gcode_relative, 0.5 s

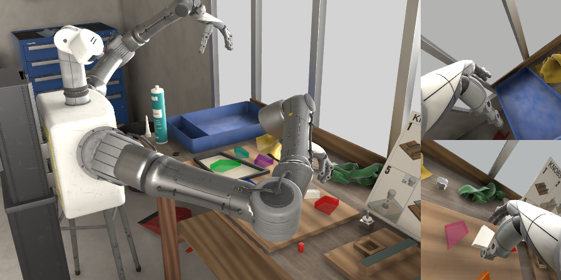R 615 -275 70, -1 1 -100, 97 -26 -2, 71, tips 11 7 134, 26 95 136, 6 95 135, -11 43 71. L 664 380 332, 0 0 -100, -100 0 0, 104, tips 9 10 133, 25 -112 135, 6 -113 135, -11 -113 131. Camera -117 -1180 688, 39 83 -39, 90 -44 -4

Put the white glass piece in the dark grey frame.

T1 G91 G1 X0.1 Y0.1 Z-20.5 A-0.3 B-0.7 C-0.3 S71.5
T2 G91 G1 X-0.9 Y-0.2 Z0.1
